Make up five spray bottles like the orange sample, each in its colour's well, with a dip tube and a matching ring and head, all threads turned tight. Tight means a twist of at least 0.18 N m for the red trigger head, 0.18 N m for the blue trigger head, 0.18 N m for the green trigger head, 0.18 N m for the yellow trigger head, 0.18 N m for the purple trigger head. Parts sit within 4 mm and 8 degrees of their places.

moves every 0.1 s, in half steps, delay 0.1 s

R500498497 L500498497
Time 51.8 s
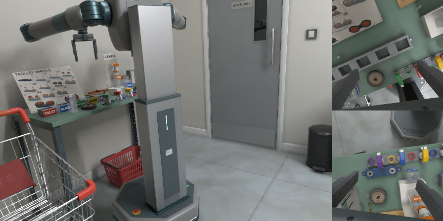C515 R449521745500600500420500440128e529464769 L360520692500600500580500560128e306470629

R500502497 L500502497
R500514497e497518500 L500514497e501518502
R500532497e497532500 L500532497e500534500
R500550497e497550500 L500550497e500550500
R500562497e497560500 L502562499e500560500
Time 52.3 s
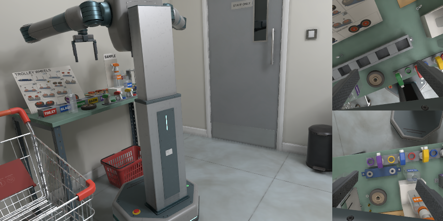C515 R449524745500600500420500440128e529468769 L360523692500600500580500560128e307475629

R502560499e497562500 L502560499e500560500
R500556497e498558501 L500556497e501558502
R500554497e498558501 L500554497e501558502
R500554497e497558500 L500554497e500558500
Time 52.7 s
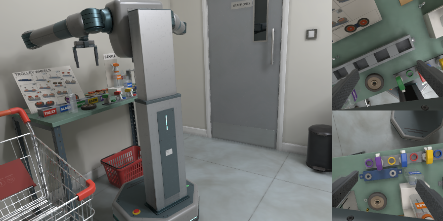C515 R449533745500600500420500440128e529475769 L360532693500600500580500560128e307482629

R500550497e497554500 L500552497e500554500
R500546497e497550500 L500546497e501550502
R502542499e498544501 L500542497e501546502
R502540499e498544501 L500540497e500544503
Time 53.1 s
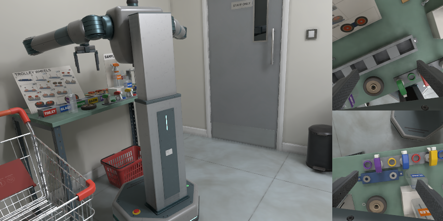C515 R449542745500600500420500440128e529484769 L360540692500600500580500560128e307490629

R502532499e497540503 L502532499e500540503
R500518497
hold
hold
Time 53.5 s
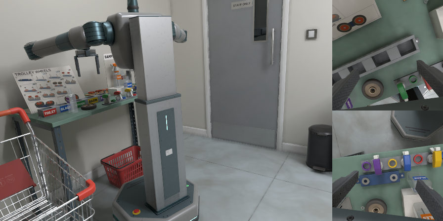C515 R449548745500600500420500440128e529490769 L360546693500600500580500560128e306497629

L502500496
hold
hold
R505500509 L492492494
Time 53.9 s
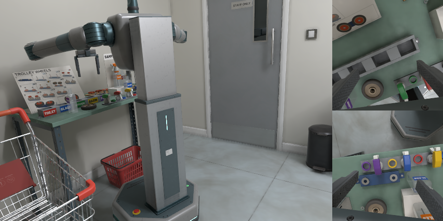C515 R449548745500600500420500440128e529490769 L360546692500600500580500560128e307497629

R512500524500502500490 L483480486500498500500e489470481
R522502552 L464460475500494500500e481438461
R531506578500504500479 L449440464500492500500e477424441
R541508606500506500500 L430420454500488500500
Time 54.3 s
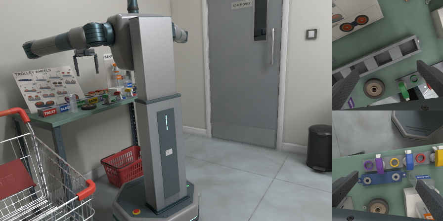C515 R450548750500600499420500441128e534491768 L356543690500600500579500561128e304490624

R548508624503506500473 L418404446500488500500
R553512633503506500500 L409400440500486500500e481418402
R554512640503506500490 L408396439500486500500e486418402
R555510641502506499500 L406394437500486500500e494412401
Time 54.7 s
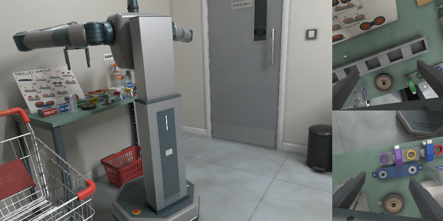C515 R457550767500600499418500443097e541490765 L345530683500600500575500566128e301481613

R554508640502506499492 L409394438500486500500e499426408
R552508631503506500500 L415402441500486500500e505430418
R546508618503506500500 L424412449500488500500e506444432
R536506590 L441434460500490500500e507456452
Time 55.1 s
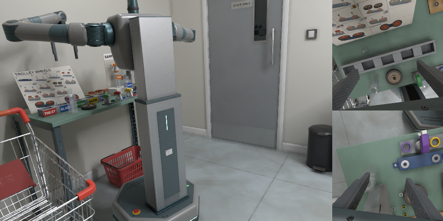C515 R466552792500600499416500446079e546490763 L329512673500600500569500572128e301466594

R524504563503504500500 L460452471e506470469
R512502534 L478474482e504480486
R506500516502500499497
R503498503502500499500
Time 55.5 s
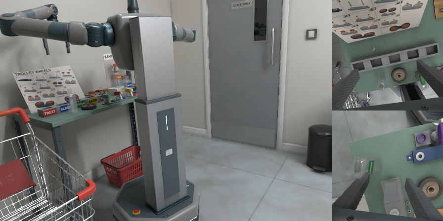C515 R470553802500600499415500447079e546490763 L322505669501600500567499575128e301462590

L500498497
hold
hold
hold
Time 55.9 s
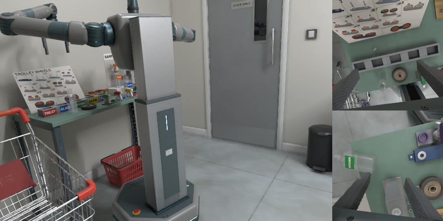C515 R470553802501600500415500447076e546490763 L322504669500600500567500575128e302461589

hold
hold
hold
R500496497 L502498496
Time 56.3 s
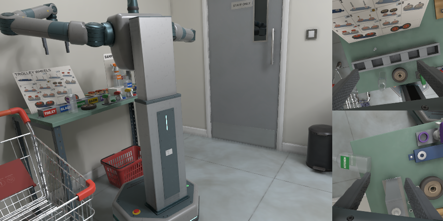C515 R470553802501600500415501447076e546490763 L322504669500600500567500575128e302461589

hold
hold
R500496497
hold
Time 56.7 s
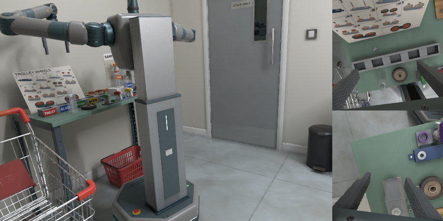C515 R470552802501600500415501447076e546490763 L322504668500600500567500575128e302461589

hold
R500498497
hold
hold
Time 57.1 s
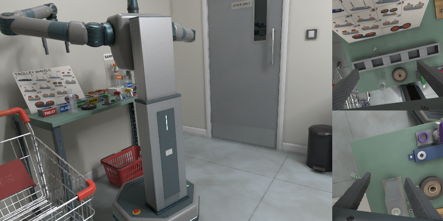C515 R470552802501600500415500447076e546490763 L322504668500600500567500575128e302461589

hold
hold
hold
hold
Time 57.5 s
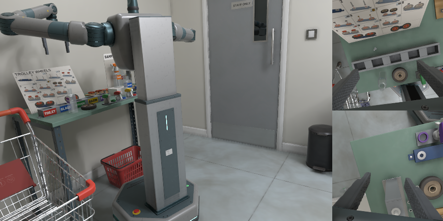C515 R470552802501600500415500447076e546490763 L322504668500600500567500575128e302461589

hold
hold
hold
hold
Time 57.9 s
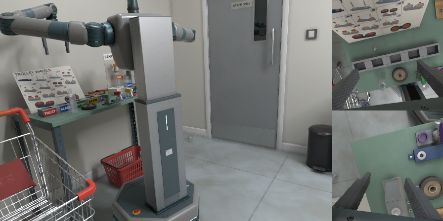C515 R470552802501600500415500447076e546490763 L322504668500600500567500575128e302461589

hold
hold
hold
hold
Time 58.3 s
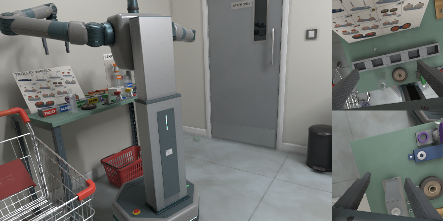C515 R470552802501600500415501447076e546490763 L322504668500600500567500575128e302461589

hold
R509496492500508500503
R523492486500518500508
R545484473500536497500
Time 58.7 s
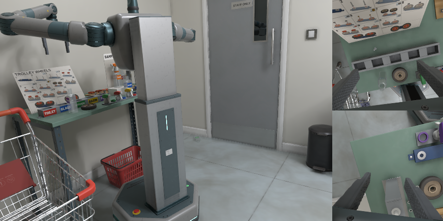C515 R471552802501600500414501449084e547490763 L322504668500600500567500575128e302461589

R569478461502556496507
R594472448502576493500
R612466438504590492508
R620464432505598491500
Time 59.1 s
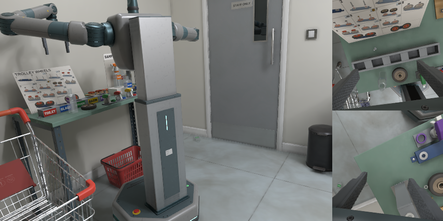C515 R482549796503600501402503478099e558488757 L322504668500600500567500575128e302461589

R626462429507602489507
R626462429508604491500
R627462428509604490508
R625462428511604491500
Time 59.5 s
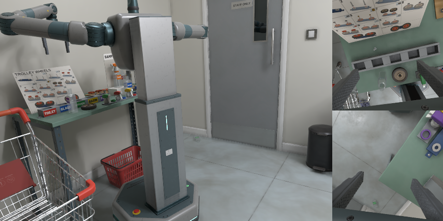C515 R499544786508600502404507527106e570485749 L322504668500600500567500575128e302461589

R626464427511604491507 L500498497
R626462429514604491500
R626464429515602493506e577484405
R614466434515594493500
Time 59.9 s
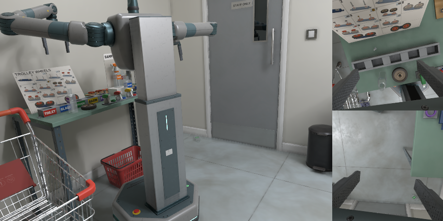C515 R519538775514599502435507576121e585481734 L322504668500600500567500575128e302461589

R599470441515584493500
R575476456511564494500
R553484469507544496500
R530490483503524497500
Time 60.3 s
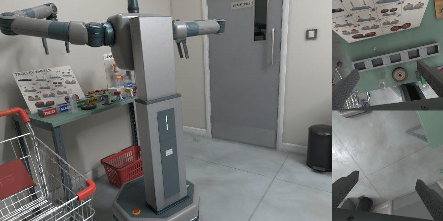C515 R536534766518598503478502597127e595479720 L322504668500600500567500575128e302461590

R515494490502512499500
hold
hold
hold
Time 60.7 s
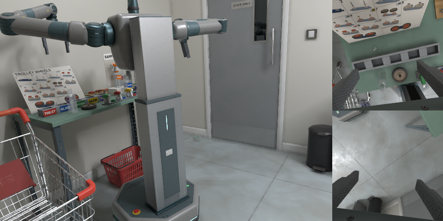C515 R540532764519598502489500599127e597479716 L322504669500600500567500575128e302462590

hold
B501496497
B504488491
B507479483
B509470477
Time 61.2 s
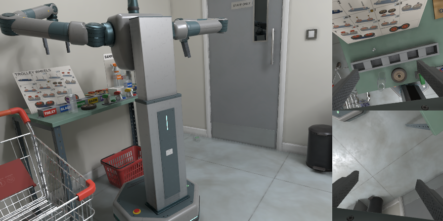C515 R544532764520598502490500600127e602479717 L324504673501600501568499573128e304462598

B510462471
B512455465
B514449460
B516444456
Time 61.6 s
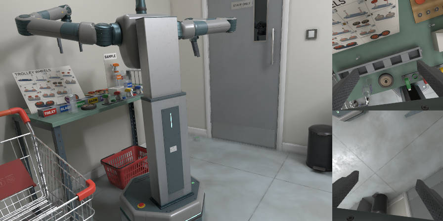C515 R569532771520598500500500600127e624479717 L342504701500600500575499567128e315462629

B516439453
B517436450
B517433448
B518432447
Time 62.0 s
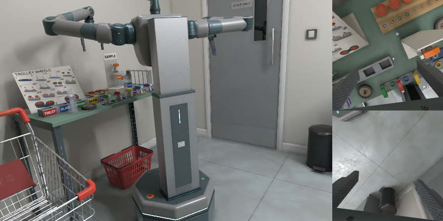C515 R608532776519598497514500599127e656479714 L373504739501600500583500555128e337462673

B518432447
B518434448
B517436450
B516440453
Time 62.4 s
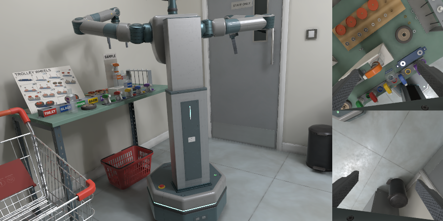C515 R646533775519598494528500596127e680479709 L409504771500600500590500543128e359461706

B515444456
B513450460
B512456465
R495496497 B510464471
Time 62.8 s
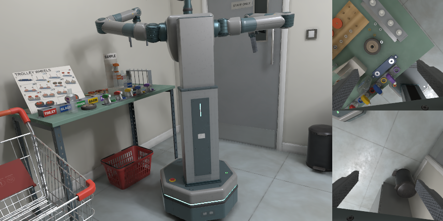C515 R686533768517598492542500591127e712479696 L450504799500600500596500529128e394462744

B509472478
B506480484
B504488491
B502495496
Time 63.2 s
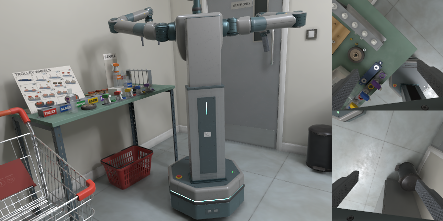C515 R701533764517598491547500588127e721479692 L467504808500600500597500524128e405462754

B506498494
B514496487
B524491478
L508502509498500501500 B532487471
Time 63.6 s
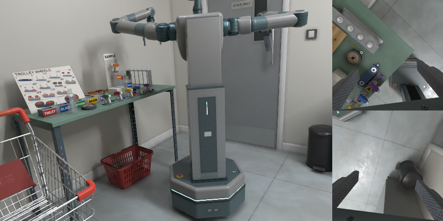C515 R703532762517598491549500587127e723479691 L471504812501600501598499521128e409462761

B539484464
B545481458
B551478452
B555477448
